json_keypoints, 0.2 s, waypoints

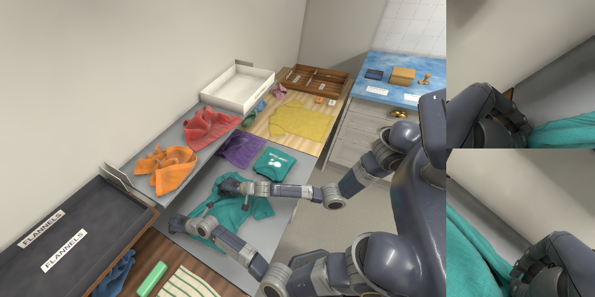R 650 26 33, 47 7 -88, 87 13 47, 0, tips 17 44 122, 22 57 126, 4 53 124, -12 50 122, -27 53 109. L 734 268 26, 34 6 -94, -92 -17 -34, 0, tips 13 -47 122, 21 -51 124, 4 -55 125, -12 -49 122, -27 -51 109. Base. Camera 250 497 978, 43 -56 -71, -84 -54 -8
{"right": {"points": [593.6, 18.3, 139.0, 640.8, 24.9, 28.4, 658.3, 27.4, 37.9], "thumb": [16.5, 43.7, 122.4], "index": [21.8, 56.7, 125.6], "middle": [3.6, 53.2, 123.8], "ring": [-12.4, 50.2, 121.6], "little": [-27.2, 52.8, 109.2]}, "left": {"points": [693.3, 260.8, 138.9, 724.4, 266.4, 22.7, 742.9, 269.9, 29.6], "thumb": [12.6, -46.7, 121.8], "index": [21.0, -51.1, 124.3], "middle": [3.7, -55.2, 125.1], "ring": [-12.3, -48.9, 121.9], "little": [-27.3, -51.5, 109.5]}, "base": [0.0, 0.0, 0.000]}

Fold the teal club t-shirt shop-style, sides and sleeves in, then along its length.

{"right": {"points": [593.8, 18.5, 141.2, 641.0, 25.0, 30.6, 658.5, 27.5, 40.0], "thumb": [16.6, 55.6, 117.4], "index": [20.6, 45.7, 121.5], "middle": [3.9, 52.0, 123.4], "ring": [-12.4, 50.1, 121.6], "little": [-27.1, 52.7, 109.2]}, "left": {"points": [688.1, 261.4, 149.1, 721.5, 266.6, 33.5, 739.9, 269.7, 40.7], "thumb": [16.6, -56.9, 117.6], "index": [20.2, -44.7, 121.5], "middle": [4.3, -50.5, 122.6], "ring": [-12.3, -48.8, 121.9], "little": [-27.2, -51.4, 109.5]}, "base": [0.0, -0.1, 0.000]}
